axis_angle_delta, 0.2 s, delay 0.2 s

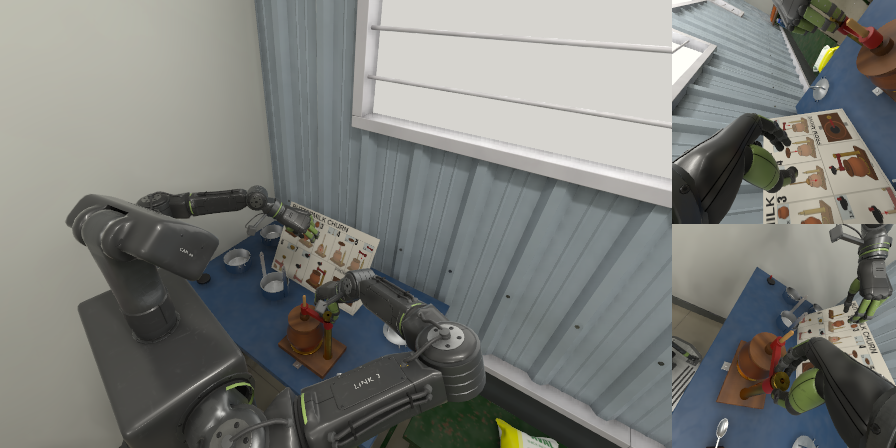R 405 15 220, -1 -2 -100, 7 100 -2, 22, tips 14 27 124, 25 63 125, 7 65 125, -10 43 56, -22 42 51. L 542 275 279, 50 5 -87, -33 94 -13, 32, tips 15 -23 124, 23 -70 125, 7 -70 126, -10 -40 66, -22 -39 60. Base. Camera 6 -424 961, 56 59 -58, 73 -68 2

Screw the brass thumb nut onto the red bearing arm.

right position: -0.1 0.0 0.1; rotation: -0.02 -0.04 -1.00 23.4; gripper: 0.7; thumb: 0.4 1.8 -0.5; index: -0.2 -1.1 -0.4; middle: -0.1 -1.0 -0.4; ring: 0.0 0.0 0.0; little: 0.1 -0.1 0.1
left position: 0.0 0.0 0.0; gripper: 3.2; thumb: 0.0 0.0 0.0; index: 0.0 0.0 0.0; middle: 0.0 -0.1 0.0; ring: 0.0 0.0 0.0; little: 0.1 0.0 0.0
base: 0.0 0.0 0.0
